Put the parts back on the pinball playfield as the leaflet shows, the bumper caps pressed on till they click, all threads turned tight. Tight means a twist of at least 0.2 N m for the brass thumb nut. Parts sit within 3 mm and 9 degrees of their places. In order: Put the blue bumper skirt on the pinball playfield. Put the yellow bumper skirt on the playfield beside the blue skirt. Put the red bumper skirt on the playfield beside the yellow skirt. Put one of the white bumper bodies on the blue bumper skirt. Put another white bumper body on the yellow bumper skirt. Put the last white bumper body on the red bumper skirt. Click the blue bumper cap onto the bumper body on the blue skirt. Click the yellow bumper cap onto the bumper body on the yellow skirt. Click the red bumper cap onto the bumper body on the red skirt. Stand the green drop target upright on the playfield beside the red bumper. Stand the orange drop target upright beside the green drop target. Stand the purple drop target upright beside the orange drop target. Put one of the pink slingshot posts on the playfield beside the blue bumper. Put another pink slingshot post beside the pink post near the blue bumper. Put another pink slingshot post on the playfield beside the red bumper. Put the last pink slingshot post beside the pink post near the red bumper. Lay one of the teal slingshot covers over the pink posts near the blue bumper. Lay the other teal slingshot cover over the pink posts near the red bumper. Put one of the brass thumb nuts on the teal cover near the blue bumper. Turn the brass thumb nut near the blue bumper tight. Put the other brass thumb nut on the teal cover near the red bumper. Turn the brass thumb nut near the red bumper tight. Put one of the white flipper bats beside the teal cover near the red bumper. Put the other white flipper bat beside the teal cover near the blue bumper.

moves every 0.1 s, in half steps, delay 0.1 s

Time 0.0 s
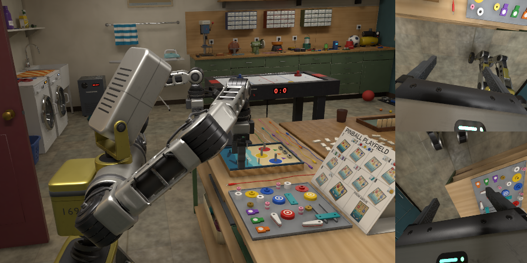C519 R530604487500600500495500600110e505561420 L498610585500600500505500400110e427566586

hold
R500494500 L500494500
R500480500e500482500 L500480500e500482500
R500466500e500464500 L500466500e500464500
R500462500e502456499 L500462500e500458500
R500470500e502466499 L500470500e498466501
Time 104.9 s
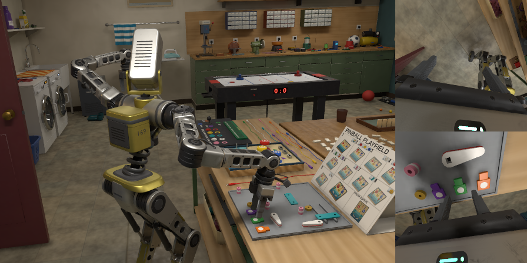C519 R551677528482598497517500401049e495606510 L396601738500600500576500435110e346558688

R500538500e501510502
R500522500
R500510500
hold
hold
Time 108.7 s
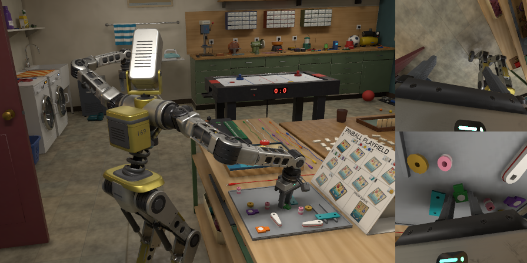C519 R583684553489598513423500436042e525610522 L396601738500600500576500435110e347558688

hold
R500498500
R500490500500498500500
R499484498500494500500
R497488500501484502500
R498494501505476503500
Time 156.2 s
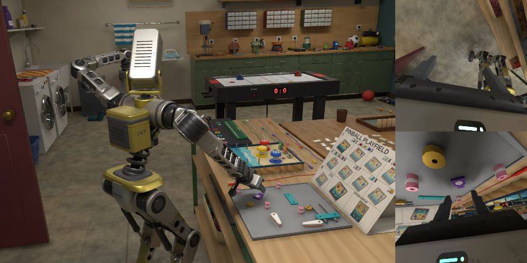C519 R561675572547571553425500566047e496585511 L396601738500600500576500435110e346558688

R498520501500498500500
R500530500
R500534500
R500528500
R500516500
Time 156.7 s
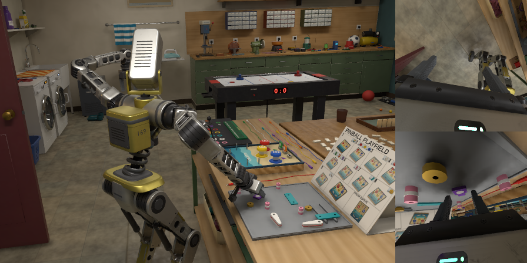C519 R561682573547570554424500565047e497590510 L397601738500600500576500435110e346558688

hold
hold
R498500501500500503476
hold
R500500500500500500500
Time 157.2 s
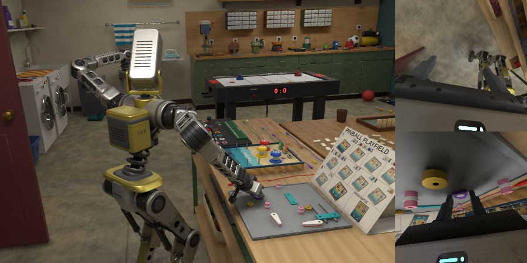C519 R560683573546571553424500566031e498592510 L396601738500600500576500435110e346558688

hold
hold
hold
R500492500500498500490
R500480500497494503500
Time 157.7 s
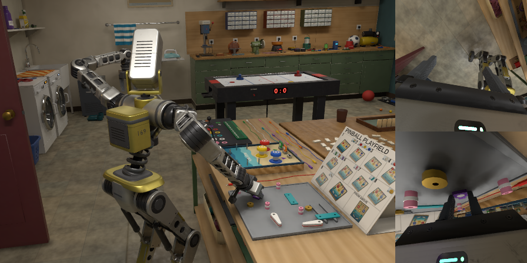C519 R560683573546571553424500565031e498592510 L397601738500600500576500435110e346558688

R503470503492486507500
R509466508488478508500
R519468516485472510500
R527474522484468512500e566454533
R532480525482468510500e564470535
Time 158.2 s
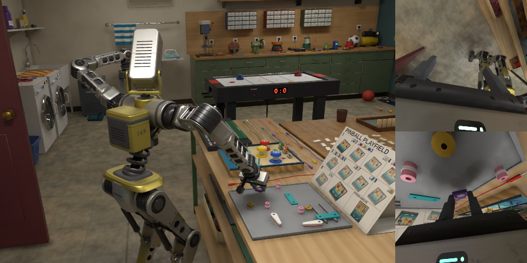C519 R563675575530579553413500550031e507579515 L396601738500600500576500435110e346558688

R536486527482468507500
R538490528481468506500
R538494528481468506500
R538496528480468504500
R537494531480468501500
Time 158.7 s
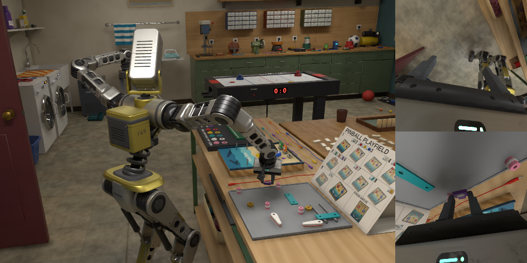C519 R573672582509589544402499522031e524574524 L396601738500600500576500435110e346558688

R537494531480470501500
R537496531480470501500
R536496532479468500500
R534494534479468497500
R534494534480468496500
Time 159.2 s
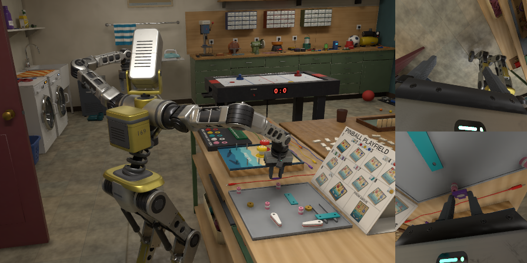C519 R583671591498596526400500492031e536583532 L397601738500600500576500435110e346558688

R533494535480468496500
R533494535479468494500
R533494538479468494500
R531494539481468493500
R531494539481468490500
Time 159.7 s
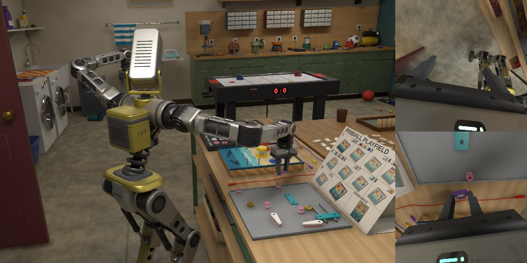C519 R592669601497600507407500462031e546603541 L396601738500600500576500435110e346558688

R530492540482468489500e525546560
R529494543482468489500e524532561
R529494543481468487500
R527492543483468486500
R525492544484468485500
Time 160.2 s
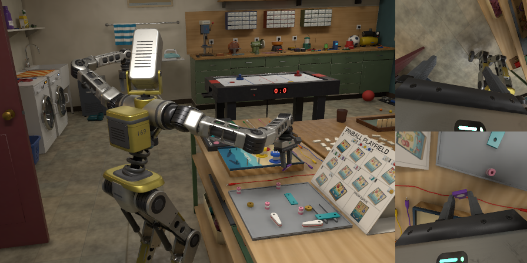C519 R600667612508599490423500436031e553615558 L397601738500600500576500435110e346558688

R525492547487468485500
R523494549487468485500
R523494549488468484500
R522492550489468481500
R520490551490468482500
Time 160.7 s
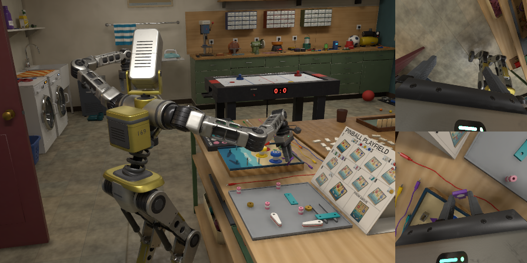C519 R606665625526595483446500416031e556618571 L397601738500600500576500435110e347558688

R517492551491468481500
R516492552493468480500
R514492556493468480500
R514490556494468481500
R513492555496468480500
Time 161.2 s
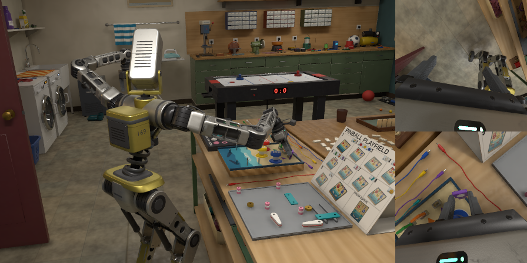C519 R611663640547587487473500404031e556619580 L396601738500600500576500435110e347558688

R510492555497468479500
R509492556497468479500
R507494557499470480500
R505506551500470482500
R504514541501474483500
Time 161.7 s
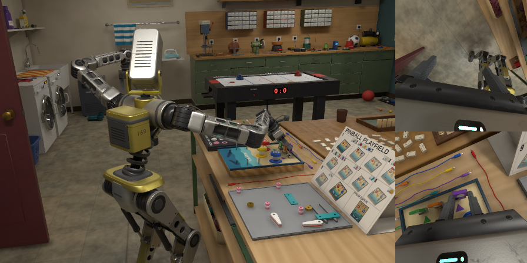C519 R614661655565576501503500400031e556620585 L396601738500600500576500435110e346558688

R501518526502480487500
R500514513502488493500
R500510503500494497500
hold
hold
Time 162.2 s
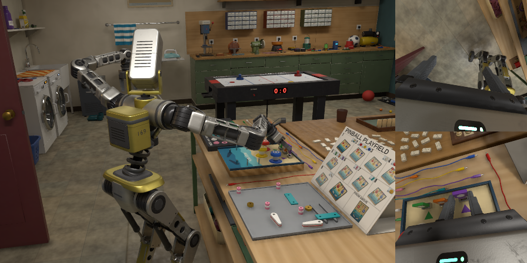C519 R614664660570570511516500401031e555622584 L397601738500600500576500435110e346558688

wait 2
R502506499
R503514497
R502518499
R500516500
R500516500
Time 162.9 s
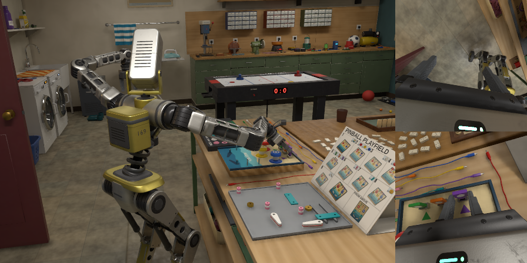C519 R614667659570570511516500401031e555623584 L397601738500600500576500435110e346558688

R500518500
R500518500
R500510500
R500504500
R500502500
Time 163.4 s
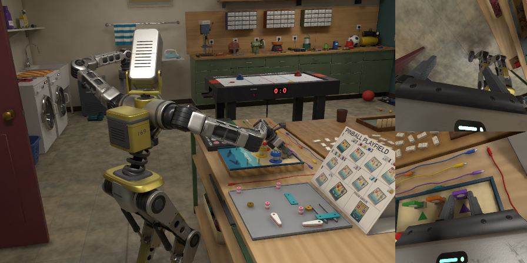C519 R614671660570570511516500401031e555625585 L396601738500600500576500435110e347558688

hold
hold
R500502500501500502512
hold
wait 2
R500492500
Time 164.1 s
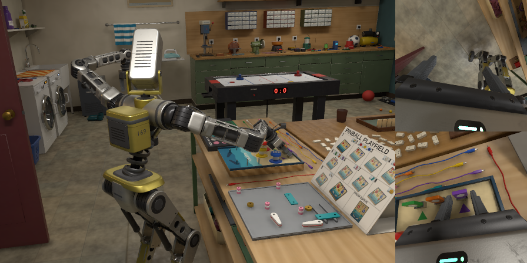C519 R614671660570571511516500401043e555625585 L397601738500600500576500435110e347558688

R500482500
R496464493500500503500
R490444477499500508500
R482446452497500515500
R470470423495500525500
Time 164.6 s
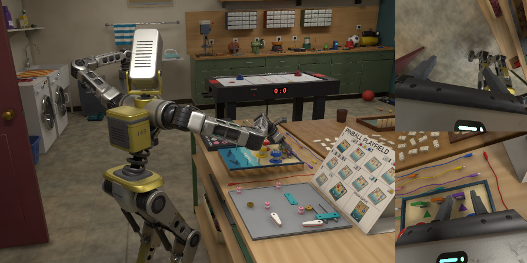C519 R613662656567574511516501401043e556621582 L396601738500600500576500435110e347558688

R463496405495500531496
R459514401493500532500
R458522399493500532494
R458526399495500534500
R458526399495502534500
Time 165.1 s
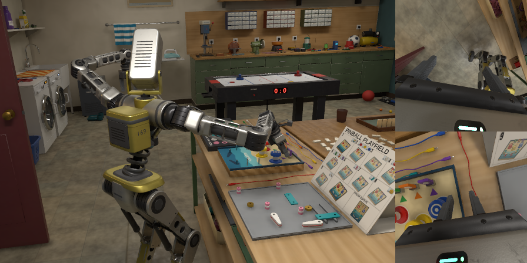C519 R602662631544589507516500401037e554614561 L396601738500600500576500435110e347558688

R458524399495502534500
R458522399495500534500
R458522399496500532500
R460524405495500531497
R464526415495500528500
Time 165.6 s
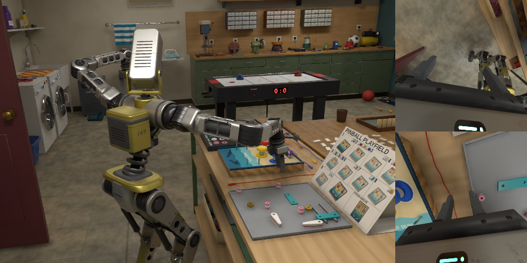C519 R591669603515599503515500401037e547603542 L396601738500600500576500435110e347558688

R474528436495500522500
R484526463497500515500
R493520485498500510500
hold
hold
